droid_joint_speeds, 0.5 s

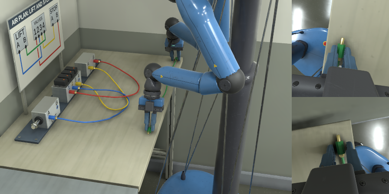R joints 27 -15 114 -16 -90 49, 312 -403 18, 0 -31 -95, -97 -22 7, 26. L joints -9 -43 129 -16 -93 112, 160 266 16, -7 29 -95, 97 22 0, 14. Torso joints 775. Base. Camera -397 1483 925, 37 -78 -50, -90 -43 0

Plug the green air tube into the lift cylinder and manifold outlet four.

[0.00, 0.00, 0.00, 0.00, 0.00, 0.00, 1.00, 0.00, 0.00, 0.00, 0.00, 0.00, 0.00, 1.00, 0.000, 0.000, 0.000, 0.000]
